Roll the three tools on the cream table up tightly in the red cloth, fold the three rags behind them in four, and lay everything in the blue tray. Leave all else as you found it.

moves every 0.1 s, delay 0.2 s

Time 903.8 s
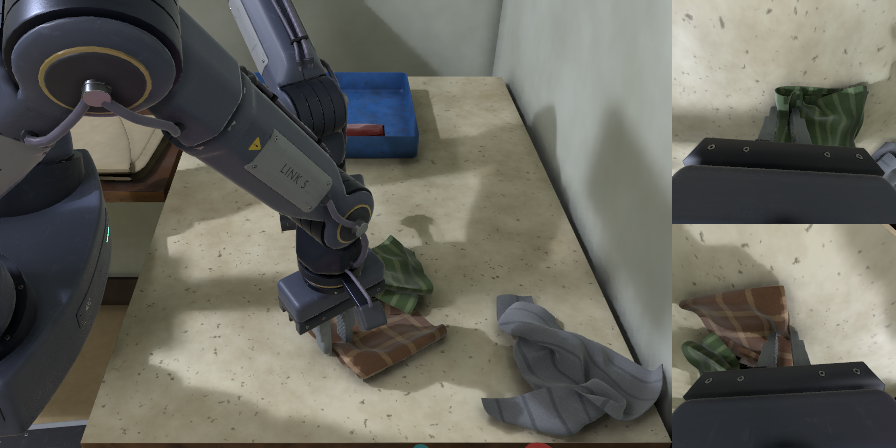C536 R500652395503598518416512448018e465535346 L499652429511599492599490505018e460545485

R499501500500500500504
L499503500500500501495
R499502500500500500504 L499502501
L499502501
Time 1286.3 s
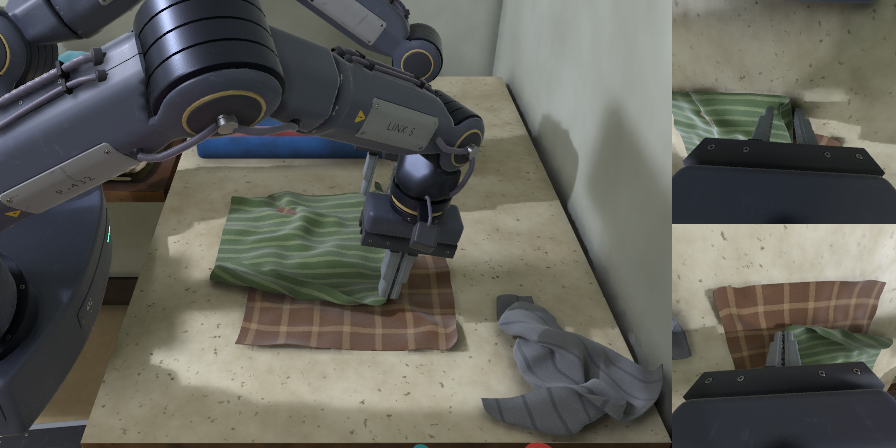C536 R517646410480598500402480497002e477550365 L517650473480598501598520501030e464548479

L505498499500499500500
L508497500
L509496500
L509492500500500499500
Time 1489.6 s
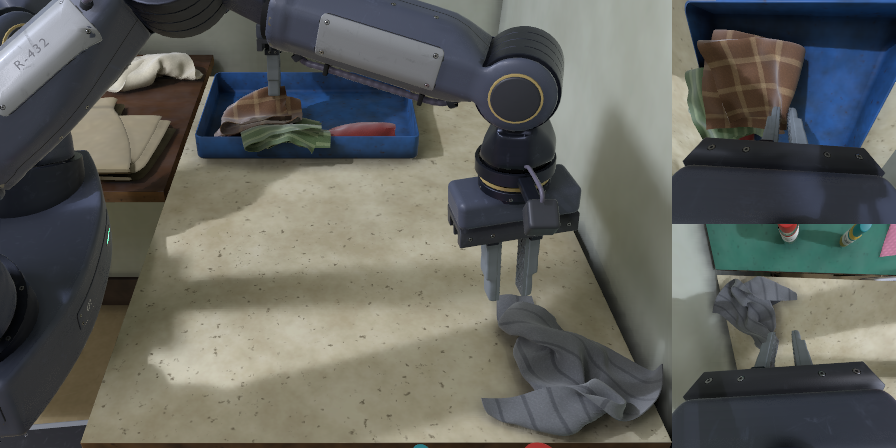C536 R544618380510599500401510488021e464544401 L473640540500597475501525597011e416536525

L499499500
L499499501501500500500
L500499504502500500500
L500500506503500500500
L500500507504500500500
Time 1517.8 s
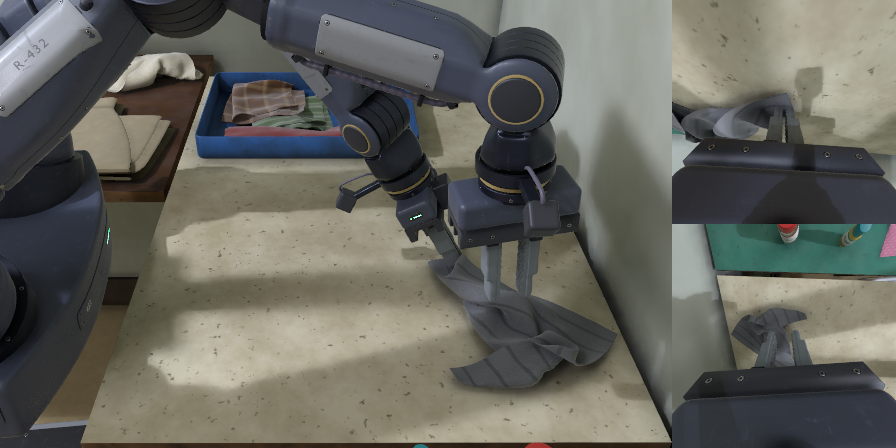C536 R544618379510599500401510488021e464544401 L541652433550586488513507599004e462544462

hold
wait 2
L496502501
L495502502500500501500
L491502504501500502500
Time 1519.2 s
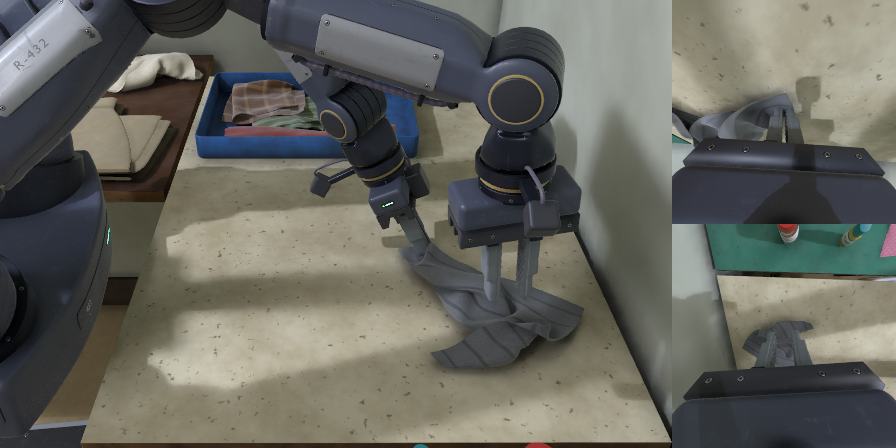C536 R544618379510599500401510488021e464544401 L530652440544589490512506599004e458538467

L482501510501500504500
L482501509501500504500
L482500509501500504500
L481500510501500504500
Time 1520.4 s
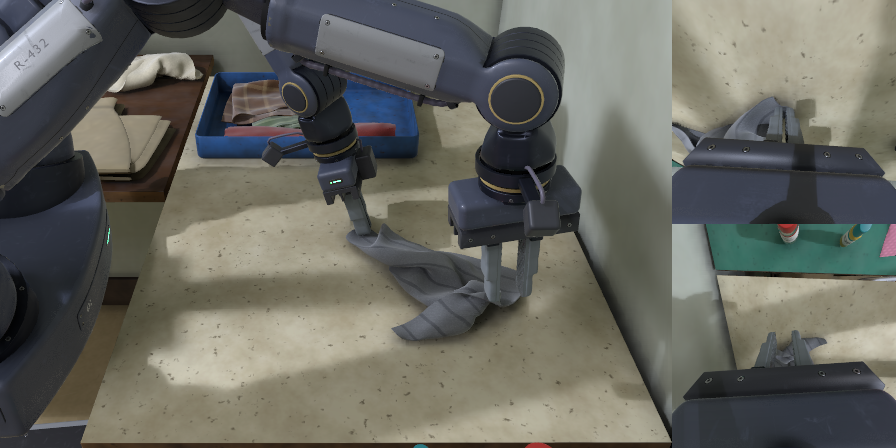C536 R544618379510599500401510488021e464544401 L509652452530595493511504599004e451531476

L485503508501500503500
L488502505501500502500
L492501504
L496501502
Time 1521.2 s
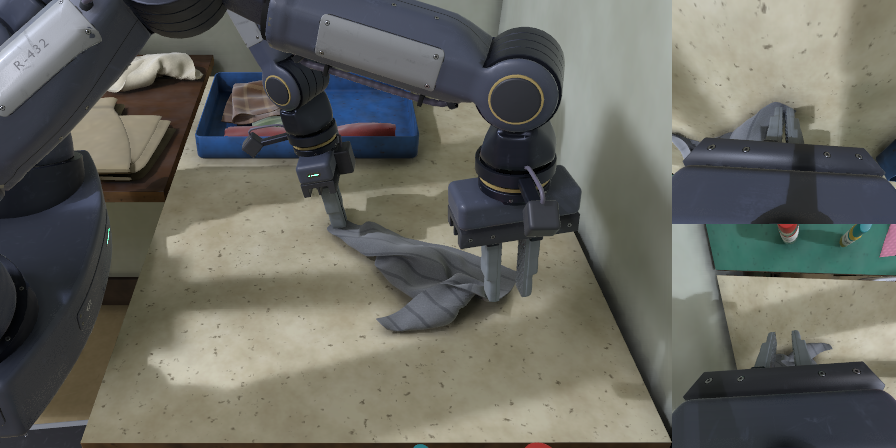C536 R544618379510599500401510488021e464544401 L502652456524597495511503599004e449530479

hold
L497501500
L495502500
L491502499500500501500
L487502499500500503500
L483502499500500503500
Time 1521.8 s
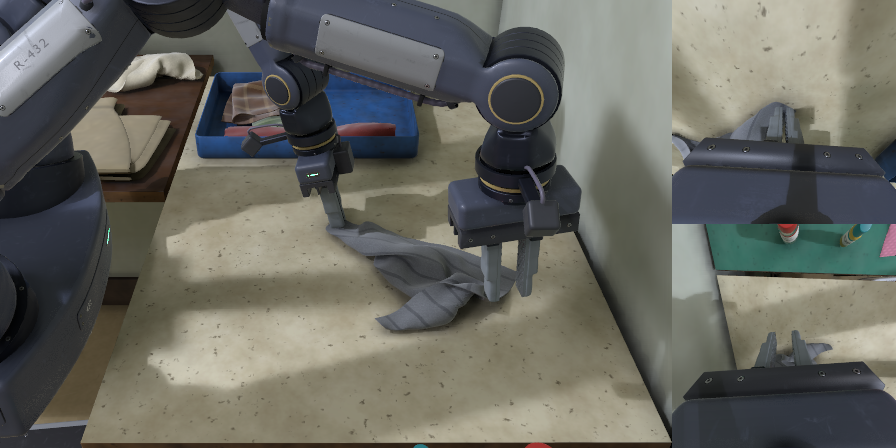C536 R544618379510599500401510488021e464544401 L501652456524597495511503599004e449529478

L480502499500501504500
L479501498501501504500
L479501498501500504500
L479501498500500504500
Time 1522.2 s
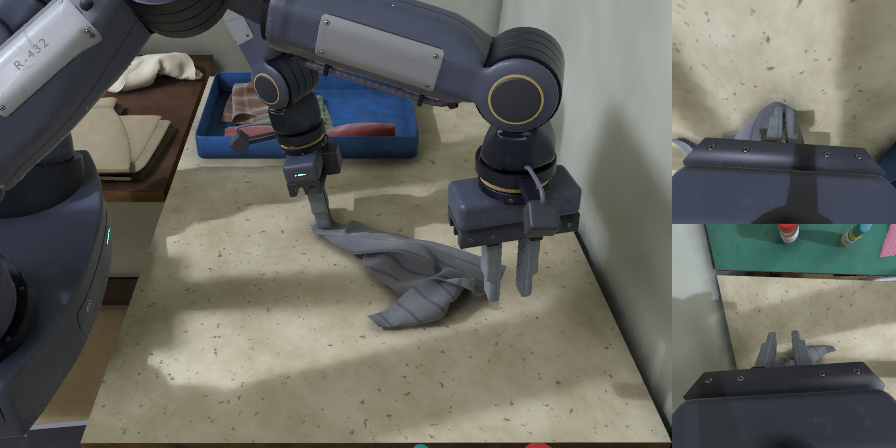C536 R544618379510599500401510488021e464544401 L495653456520598495512503599004e447528479

L479501499500500504500
L481500499500500503500
L483500498500500503500
L487500499
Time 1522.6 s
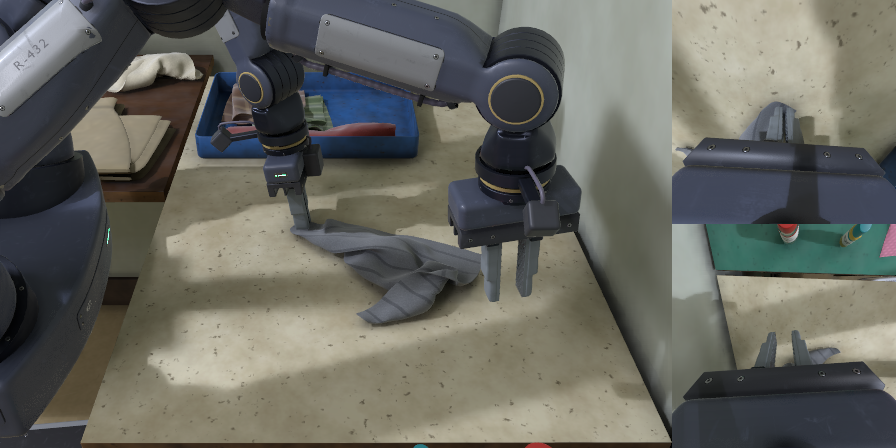C536 R544618379510599500401510488021e464544401 L487653456515599495512503599004e445526478

L492500500
L495500500500500501500
hold
hold
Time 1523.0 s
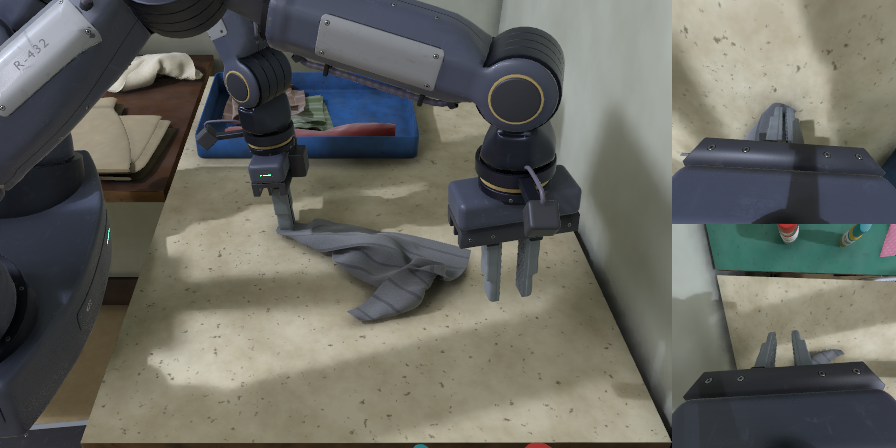C536 R544618379510599500401510488021e464544401 L482653455513599495511503599004e444525478

hold
R499500502500499500522
R499500506500497500500 L500499499
R499501513499493499500 L500496499
R499502519499491499500 L499494499
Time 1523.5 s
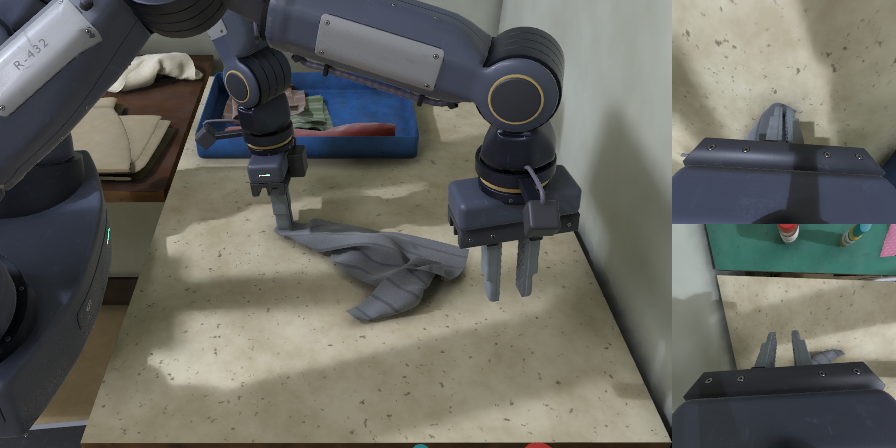C536 R544619380510599500401510487021e464544401 L482653455512599495511503599004e444525479

R499503524498488499500 L499493500500500501500
R499503526498487499500 L499492500
R499503526498486499500 L500492500501499501500
R499504525499487499500 L499493499
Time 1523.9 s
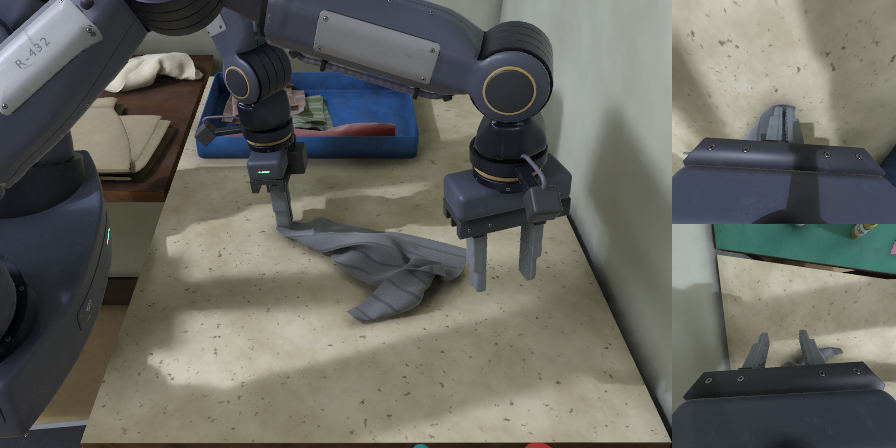C536 R544620388511599500404511473043e462545405 L482651455511599495511504599004e443524480

R499502516499492500500 L500496499
hold
L499499500
hold
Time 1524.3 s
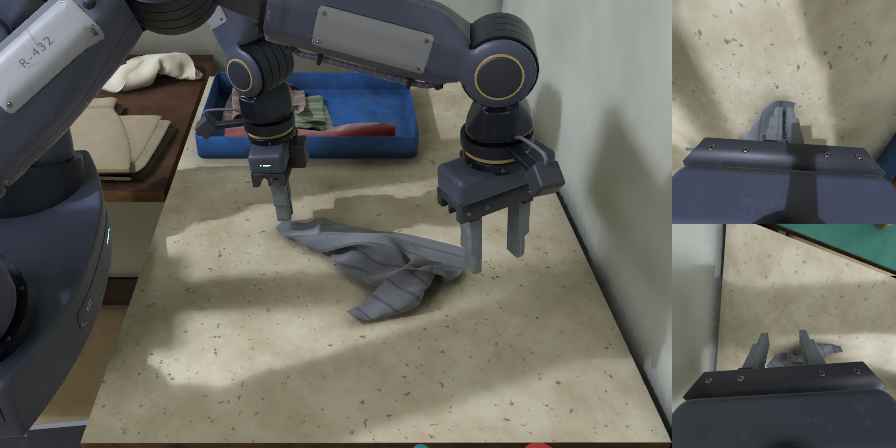C536 R544621397512599499409510459043e461546408 L482648455510599496510503599004e442523480

hold
hold
L500500499
R499499499
hold
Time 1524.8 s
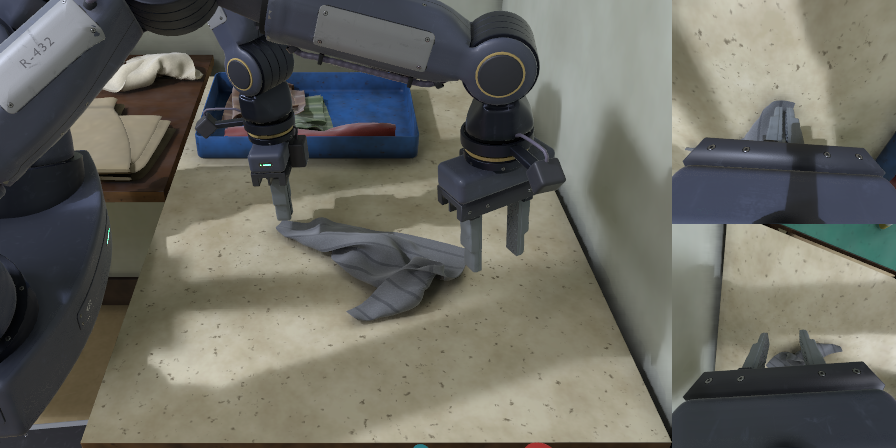C536 R544621396512599499409510459043e461546407 L482648455510599496510503599004e442523480

hold
R499502508499495499500 L499497499500500500540
R498505518498490499500 L500495499501500501500
R498506523497487499500 L501495500
R499506523497487499500 L501496500501500501500
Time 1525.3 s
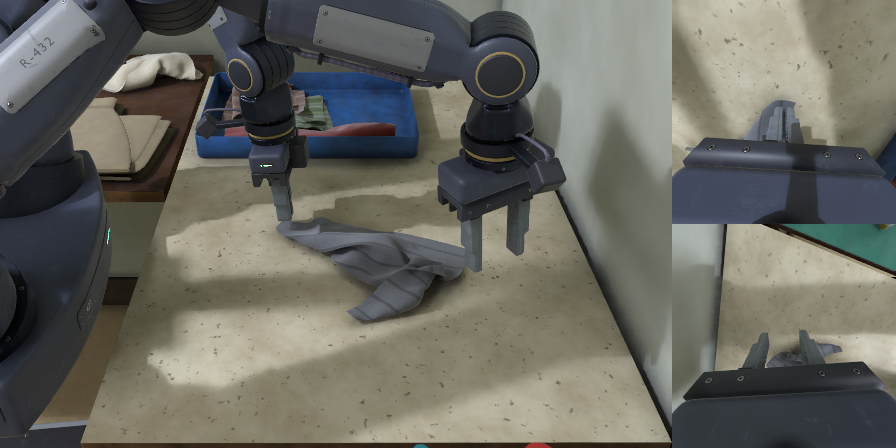C536 R544622398512599499411511455043e460547409 L482648455510599496510503599004e441523480

R499506522497487499500 L500496500501500501500
R498507522497487499500 L500496499501500501500
R498506522497487498500 L500496500501500501500
R498506522498488498500 L500496500501500501500
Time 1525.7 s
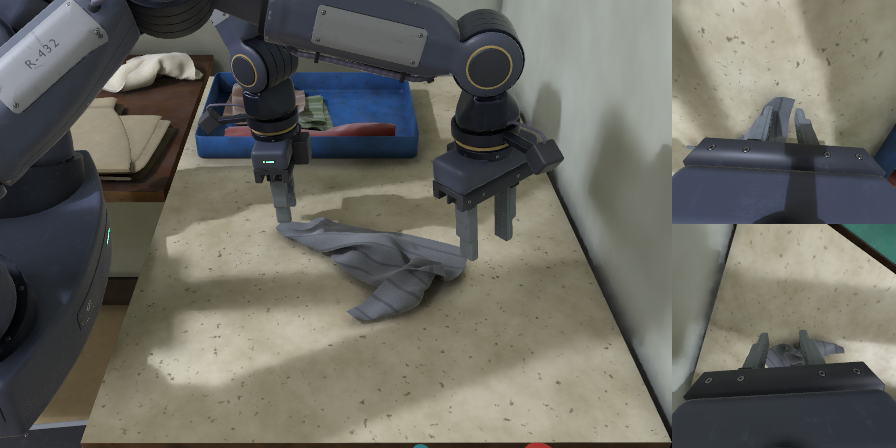C536 R544625408514599497421509439043e459550413 L483646455508600498511501599044e441523480

R499506522498488499500 L501495500501500501500
R499506521497488499500 L501496499501500501500
R498508521497488499500 L501496499501500501500
R498509521497488499500 L500497499
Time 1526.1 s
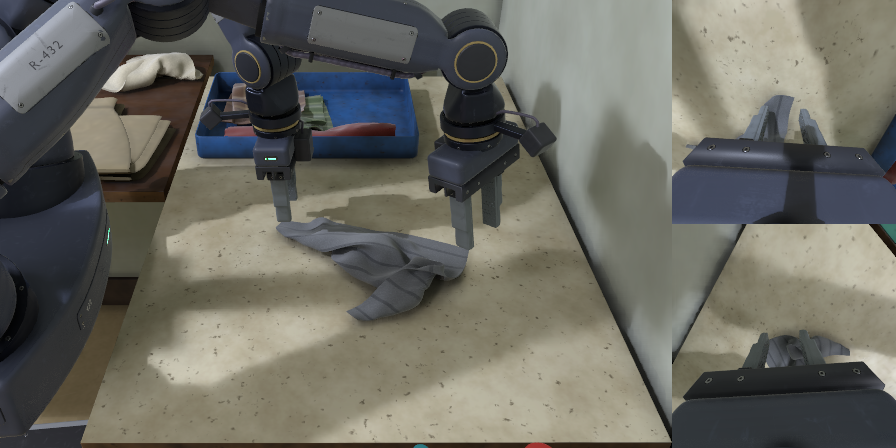C536 R544627417516599496433508426043e458552417 L483645455507600499511500599044e441522480

R498512520497490499500 L500497499500500501500
R497515521497491499500 L500497499
R497518521497491499500 L501498500500500501500
R497518520497492499500
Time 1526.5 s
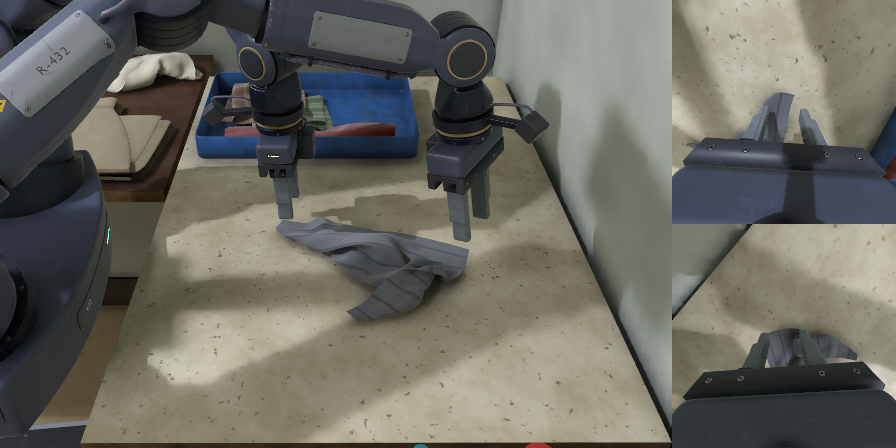C536 R544632426518598494446505416043e457557420 L484644455505600500511500599044e441522480

R497517517497493500500 L501499499
R498515515498494500500
R498511510498496500500
R498507506499498500500 L500499500
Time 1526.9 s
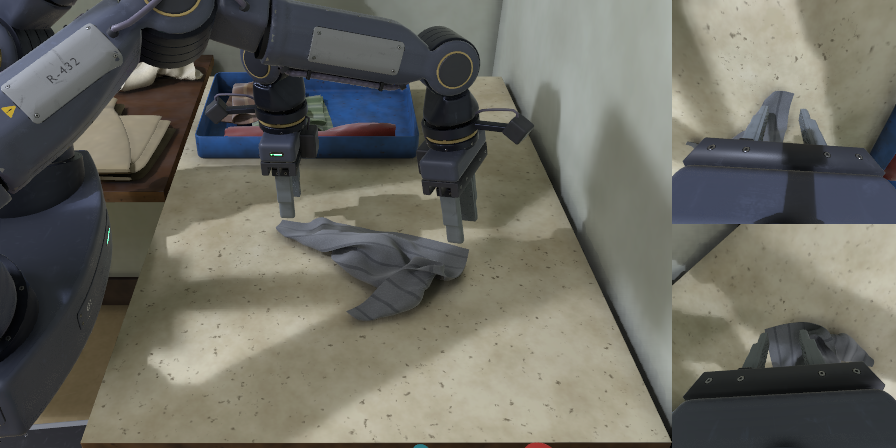C536 R543639434519598492455501410043e457563423 L485643455505600500511500599044e441523480

hold
hold
hold
R500503500500499500493 L498503499501501501493
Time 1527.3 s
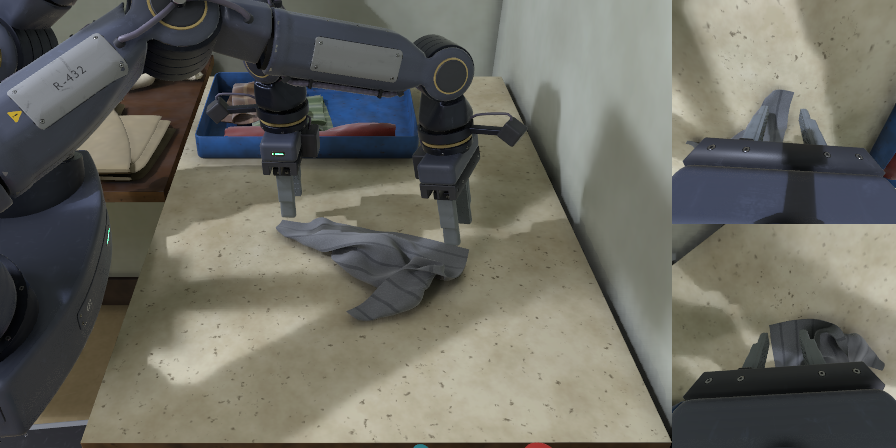C536 R543642437519598491458500409043e457565424 L485643455505600500511500599044e441523481

R501507501 L497506499501503501500
R501509502 L497508499500504501500
R501508502501499500500 L497508499500503500500
R500508502 L497508499500503500500
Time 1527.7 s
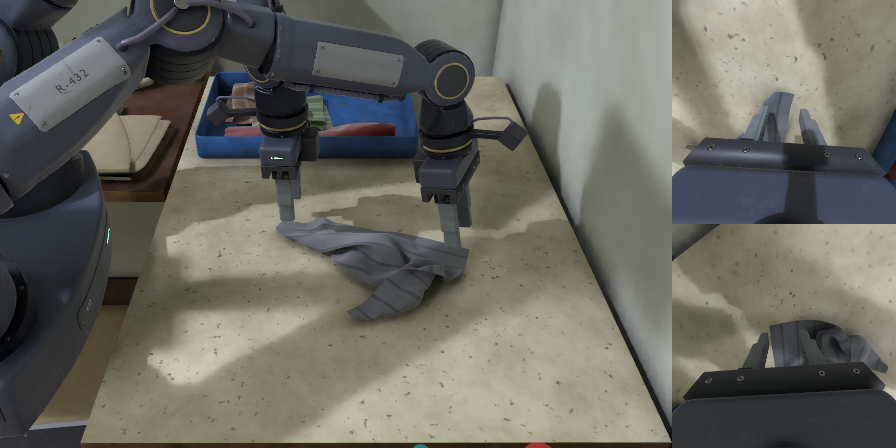C536 R543645437519598491459499409036e458567424 L484645455503600500514499599044e442524480

R500509501 L497508498500503501500
R501509502 L497508499500504501500
R501508502500499501500 L498508499501504501500
R501508502 L497508499501503500500
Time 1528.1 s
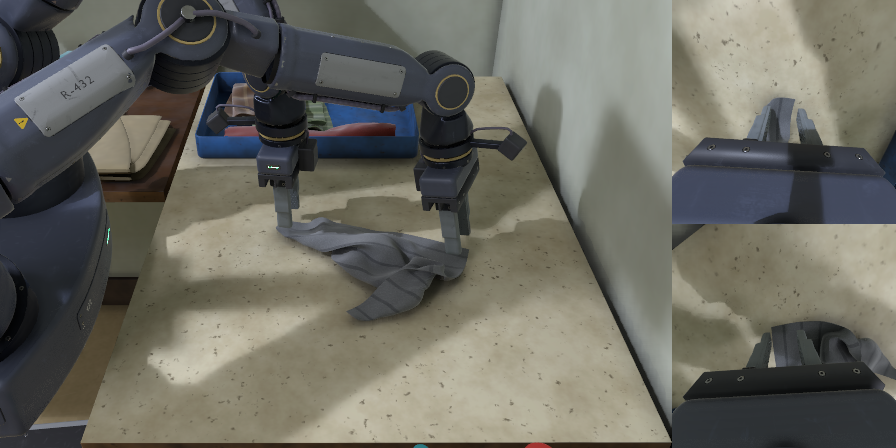C536 R544649438519598492460500409036e459570424 L483649455502600500518500598037e445526480

R501508501 L498507499500503500500
R500505500501500500500 L498504499
hold
hold
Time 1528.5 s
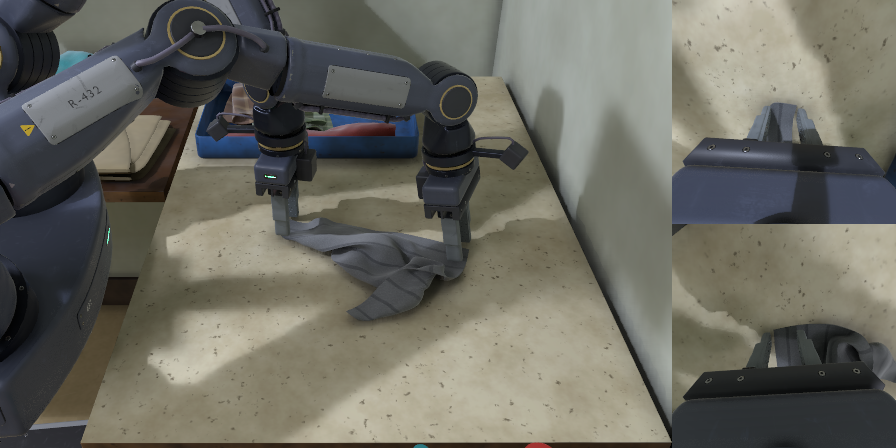C536 R544652439518598492460500408036e461573423 L483652455502600500523499597037e447527479

hold
R499499500
R499500500 L499500500
R500501499 L499502500
R500502499
R500503499 L499502499
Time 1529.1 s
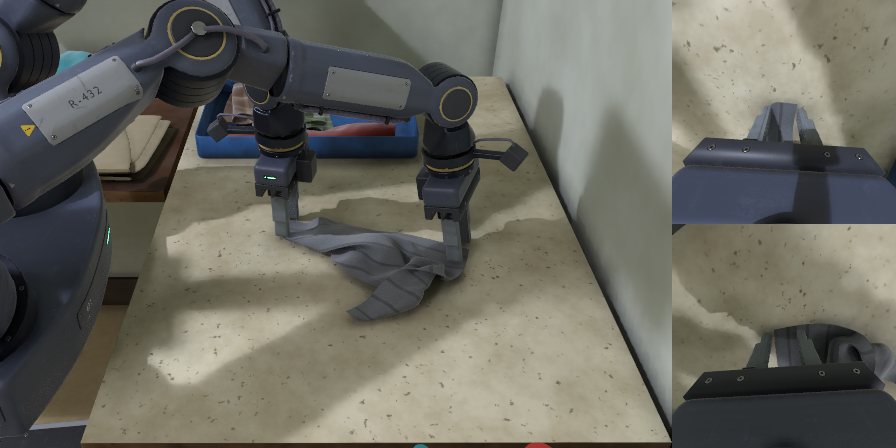C536 R544652439518598492460500408036e461573423 L483652455502600500523499597037e447528479

L499502499
hold
hold
R499502499
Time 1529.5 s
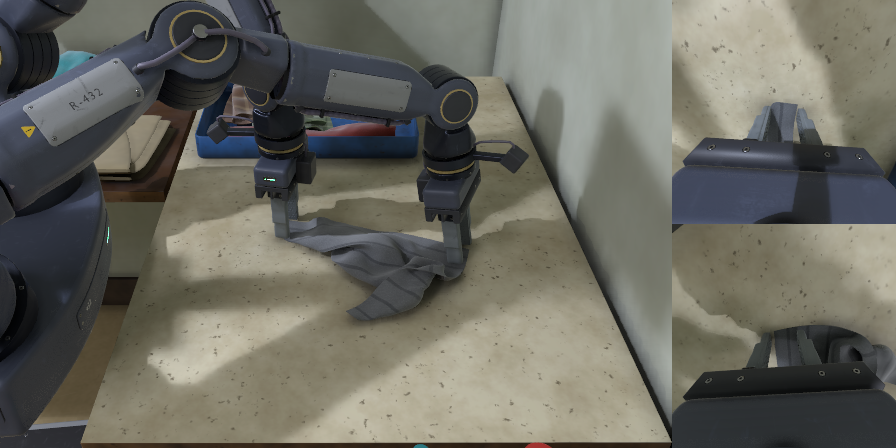C536 R544653439518598492460500408036e461573423 L483653455502600500523500597037e447528479

hold
hold
R499502499500500500493 L499502499501500500493
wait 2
L499502500500500500504
L499502500500500500504
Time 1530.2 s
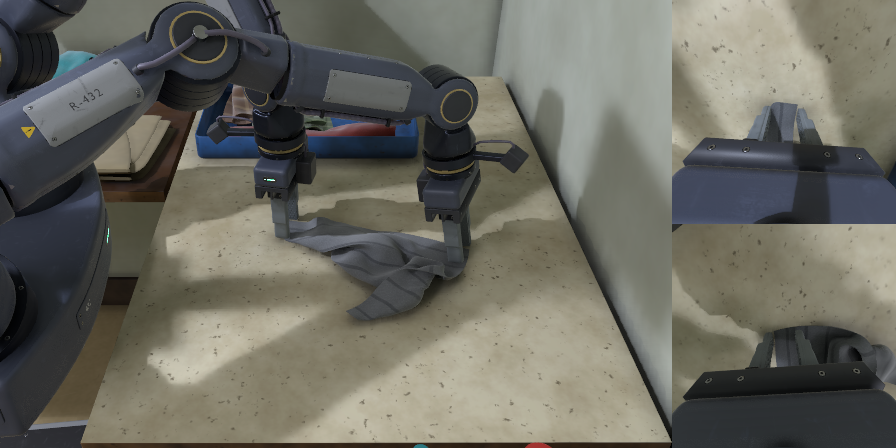C536 R544653439518598492460500408029e461574423 L483653455502600500523499597036e447528479

L499501500
hold
L499502500
hold
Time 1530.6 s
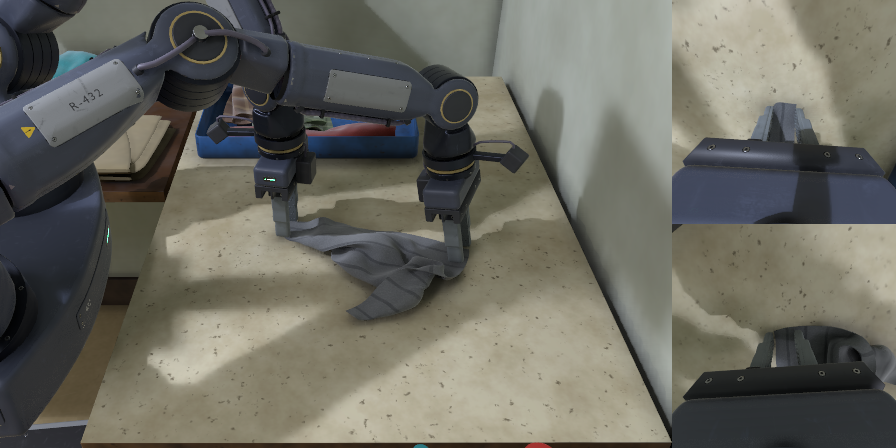C536 R544653439518598492460500408029e461574423 L483653454502600500523500597030e447528479

hold
R499502499500500500493 L499502500501500501493
hold
L499501500501500500493
R499503500501500500493
L499502500500500500493
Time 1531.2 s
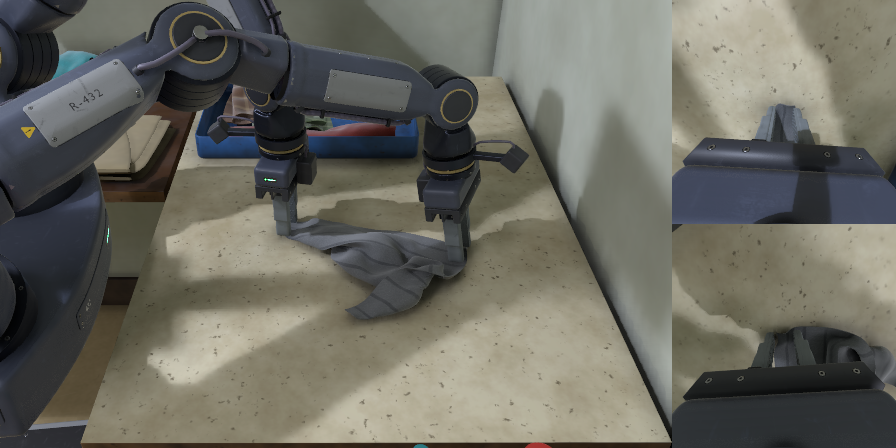C536 R544653439518598492460500408022e461574423 L483653454502600500523500597017e448528479

R499502499500500500494
R499502499500500500500 L499502500500500500497
R499502500500500500497
L499501501501500500497
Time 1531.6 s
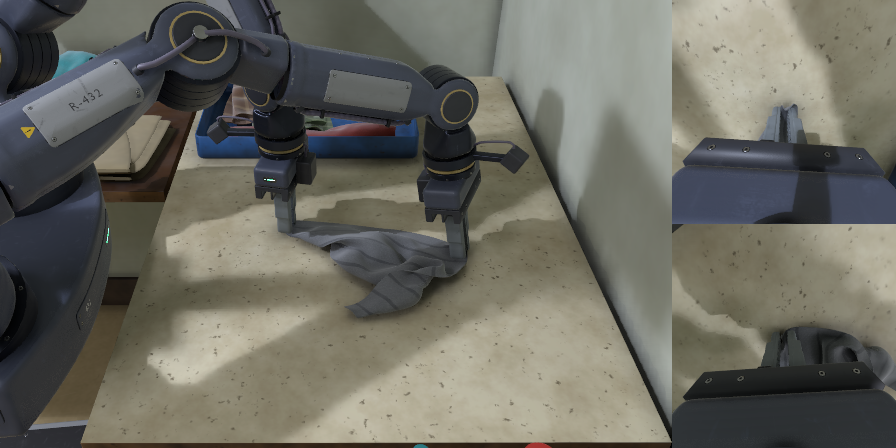C536 R545653439518598492461500408010e461574423 L483653454502600500523500597004e447528479

R499503499500500500497
L499502500
R499502499
hold
